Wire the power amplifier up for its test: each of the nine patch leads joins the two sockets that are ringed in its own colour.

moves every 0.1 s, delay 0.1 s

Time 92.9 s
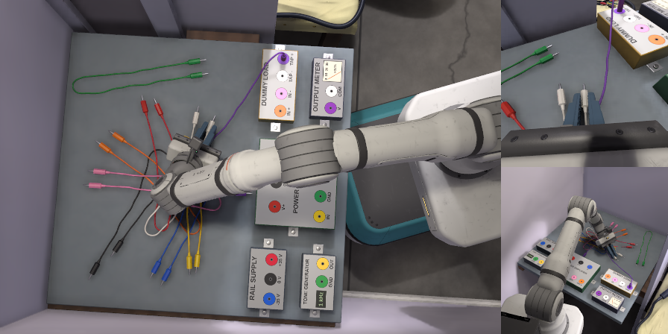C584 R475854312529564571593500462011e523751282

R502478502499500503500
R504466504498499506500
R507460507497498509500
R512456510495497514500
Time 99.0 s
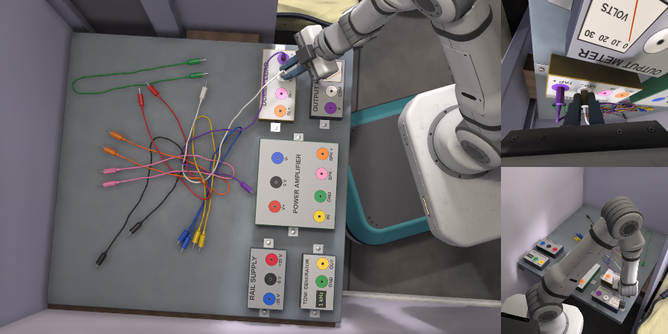C584 R518843340439575476537500407011e569708341

R500509501
R500504501
R500500501
R500499501
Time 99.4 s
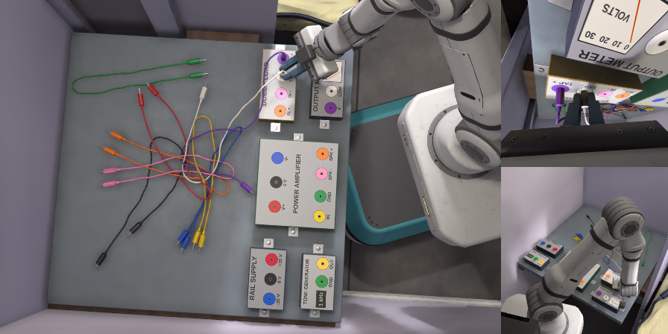C584 R518843340439575476537500407011e568708342

hold
hold
hold
hold
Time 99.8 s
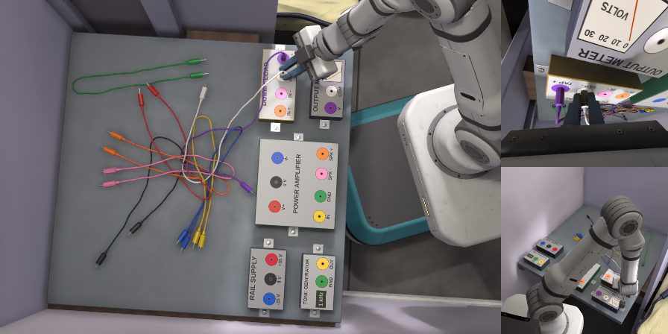C584 R518843340440576476537500407011e569707341

hold
hold
hold
hold
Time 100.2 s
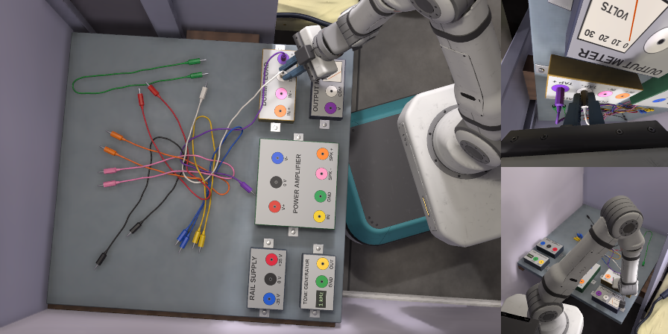C584 R518843340440576476537500407011e568707341

R500499501500500500510
hold
hold
R501499500
R502497500
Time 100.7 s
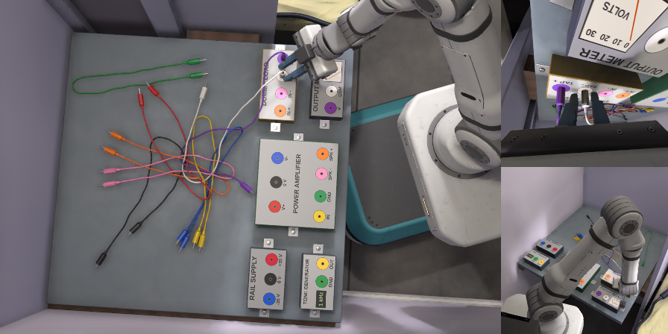C584 R518843341440576476537500407021e569707341

R505492502
R510486504
R514482505
R509477504503501500500
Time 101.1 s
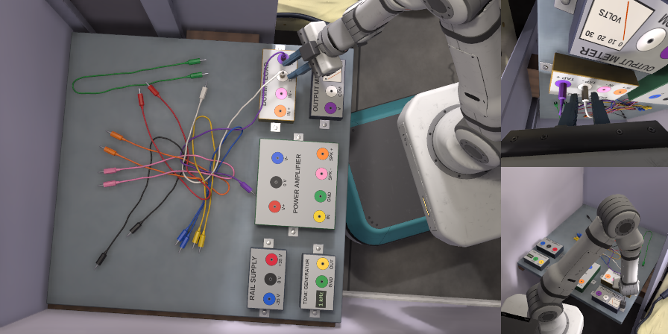C584 R521838342440576476537500407021e572705340

R496471501507501501500
R484471491511504498500
R477476478513509493500
R476483468512513489500
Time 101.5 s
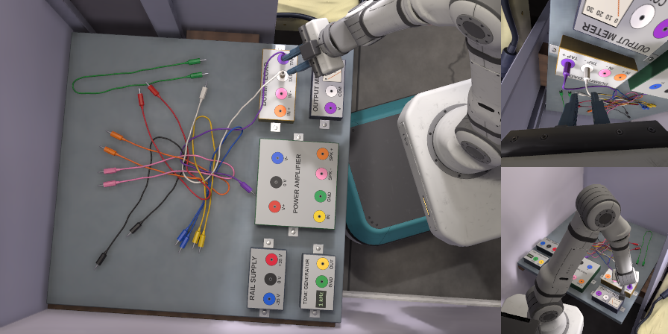C584 R518827340441580488532510406021e581696328

R478489463510515487500
R479494462506517486500
R480499459502519483500
R481503460499521482500
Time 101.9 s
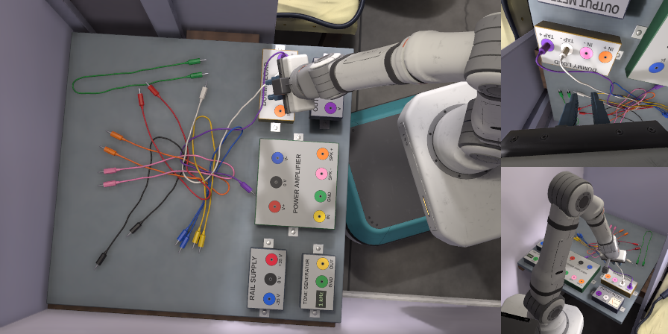C584 R509823325458590511513518403021e583692308

R483506462496522482500
R485506466494522483500
R486507468492522484500
R487507470490521484500
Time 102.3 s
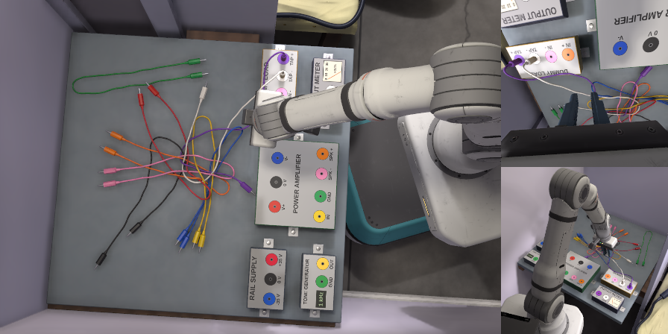C584 R501825309487598515485513402021e571696300

R487508472488520483500
R487509473487519483500
R488511474486519483500
R488512475485518483500
